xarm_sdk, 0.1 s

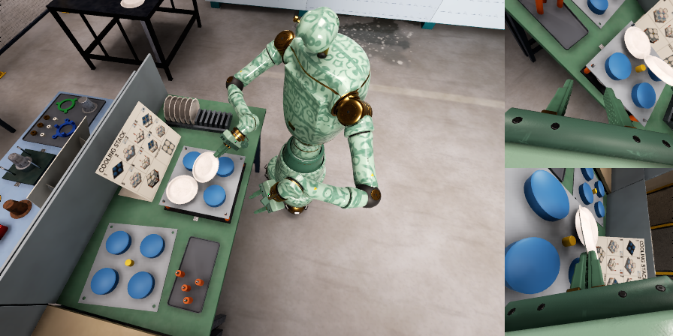R 574 11 197, 89 12 -44, 45 -6 89, 1. L 543 319 241, 59 -28 -76, -16 -96 23, 50. Base. Camera 692 614 1127, -21 -44 -87, -88 47 -2
right.set_servo_cartesian([574.3, 10.6, 197.5, 116.3, -6.4, 94.7])
right.set_gripper_position(10)
left.set_servo_cartesian([542.8, 319.5, 241.3, 163.5, -37.4, 0.8])
left.set_gripper_position(389)
base.move(0.0, 0.0, 0.0)

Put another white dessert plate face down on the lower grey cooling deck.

right.set_servo_cartesian([579.6, 59.6, 178.5, 108.7, -3.1, 99.4])
right.set_gripper_position(3)
left.set_servo_cartesian([542.8, 319.5, 241.4, 163.4, -37.4, 0.8])
